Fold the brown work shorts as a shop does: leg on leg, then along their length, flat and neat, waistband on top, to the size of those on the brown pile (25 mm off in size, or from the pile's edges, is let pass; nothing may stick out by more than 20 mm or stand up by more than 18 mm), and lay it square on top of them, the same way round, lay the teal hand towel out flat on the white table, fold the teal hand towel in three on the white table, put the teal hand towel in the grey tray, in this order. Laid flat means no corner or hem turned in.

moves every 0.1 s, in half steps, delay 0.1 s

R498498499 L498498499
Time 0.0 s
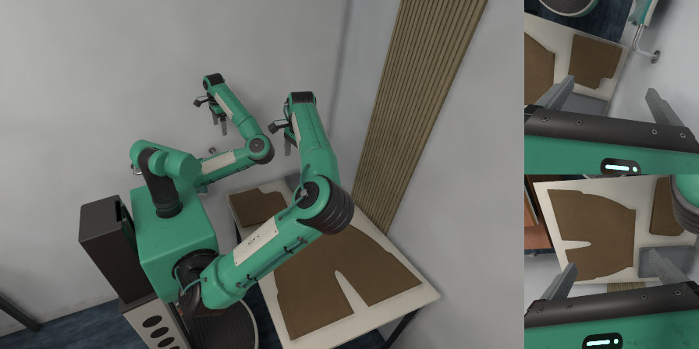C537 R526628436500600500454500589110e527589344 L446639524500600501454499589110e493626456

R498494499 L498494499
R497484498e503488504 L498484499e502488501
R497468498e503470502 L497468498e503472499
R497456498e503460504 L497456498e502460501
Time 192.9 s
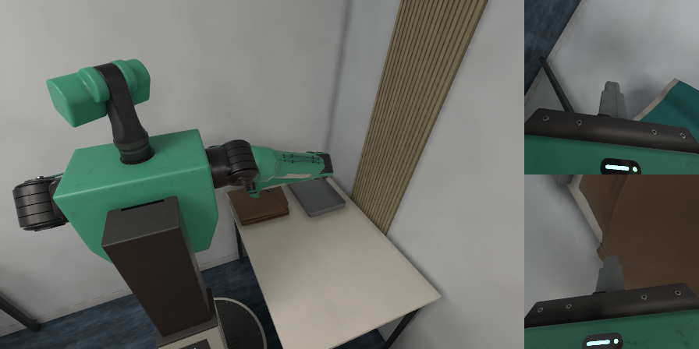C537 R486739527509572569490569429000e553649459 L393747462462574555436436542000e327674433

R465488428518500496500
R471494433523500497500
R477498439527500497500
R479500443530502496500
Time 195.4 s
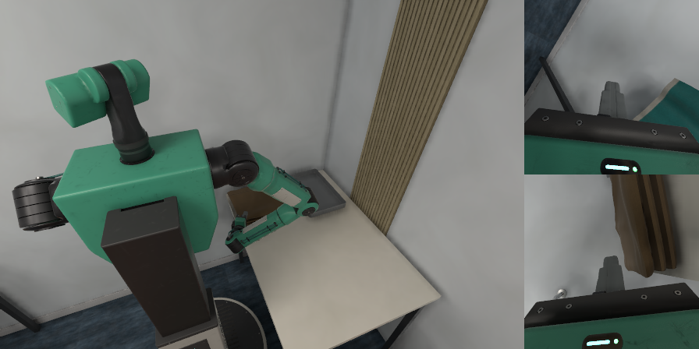C537 R472741485517513598498599488000e538680440 L393748462462574555436436542000e327674433

B499530507
B499536508
B500531507
B500517504
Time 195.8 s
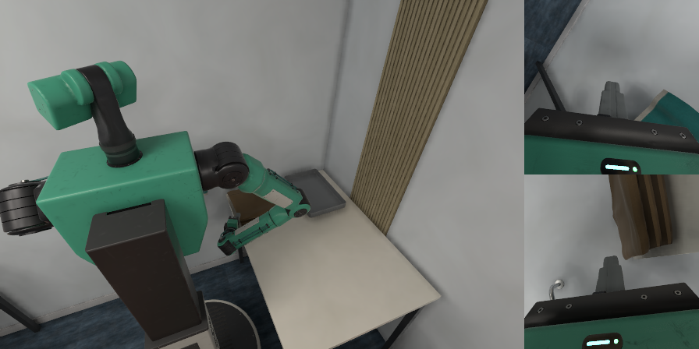C537 R459741482515512598498599488000e526681438 L381748457461574555435436541000e315674427

hold
hold
hold
hold
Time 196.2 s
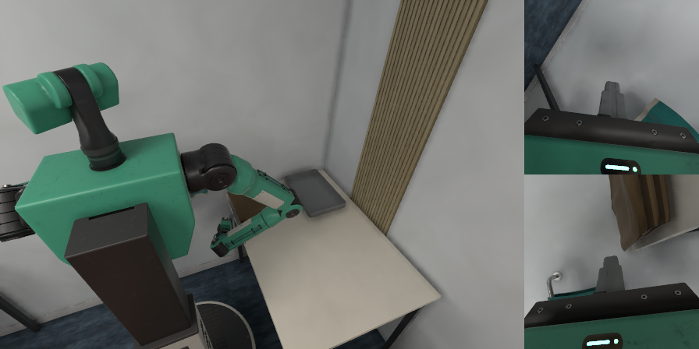C537 R455741481514513598498599488000e522680438 L377747456461574554435436541000e311674426

hold
hold
hold
hold
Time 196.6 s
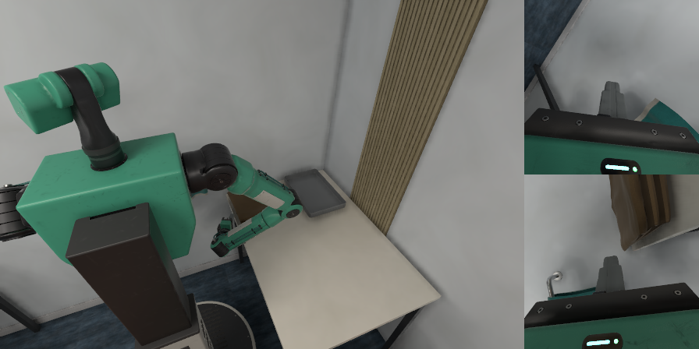C537 R454741481514512598498599488000e522680438 L376748455461574554434436540000e311674425

hold
R490490510507500504500 L492490507513498498500
R478480522517500507510 L484482516525496496510
R475478528520500509506 L482478520530496496506
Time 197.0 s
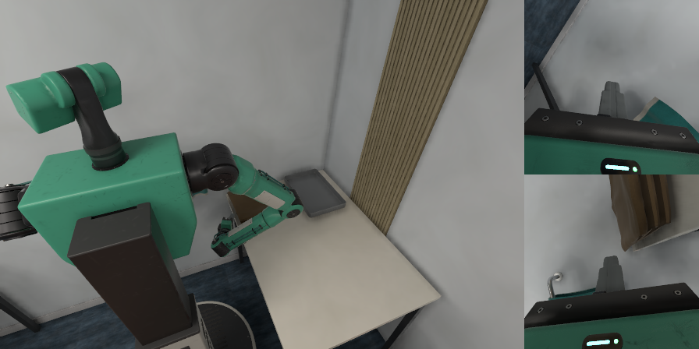C537 R454741482514511598497599489000e522681438 L376747456461573557434435538000e311674425

R478478527518500508500 L484478521531494499500
R479478525518500508500e482512499 L486476522530494500500
R480478523518500508506e485516489 L487476520530494500506
R481478522517500507500e484514491 L486476517530494500500
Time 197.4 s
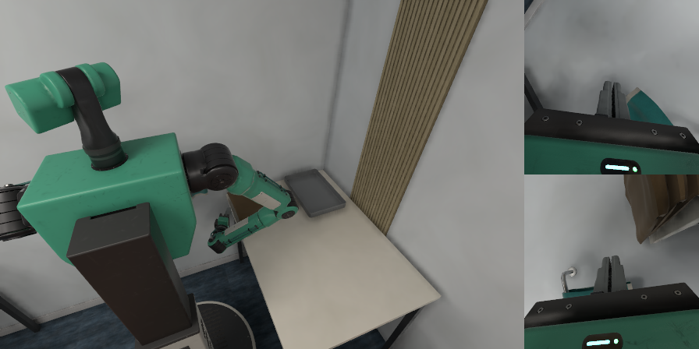C537 R449736489514497599490599504002e517683439 L373742461460559570432430520002e309674425

R482476520517500507500e483514493 L486474517527494501500
R482476520519500506500e481514496 L485474519527494501500e501506494
R483478518518500505503e482514495 L486474517528494504503e499518481
R481478517517500507500e481512496 L485474515528492504500e499524474
